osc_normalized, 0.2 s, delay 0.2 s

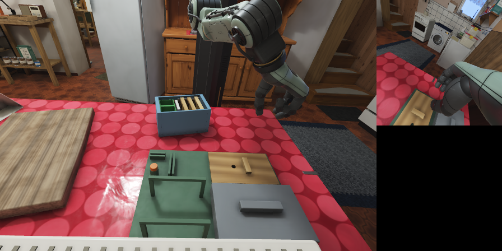R 166 660 282, -9 -13 -99, -87 50 1, 34, tips 20 29 148, 30 83 150, 8 83 150, -14 48 80. Base. Camera 600 904 539, -43 -67 -60, -86 50 5

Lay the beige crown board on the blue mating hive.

[0.000, 0.000, -0.111, 0.000, 0.000, 0.000, 0.40, 0.000, 0.000, 0.000, 0.000, 0.000, 0.000, 0.000, 0.000, 0.000, 0.000, 0.000, 0.000, 0.000, 0.000, 0.000]
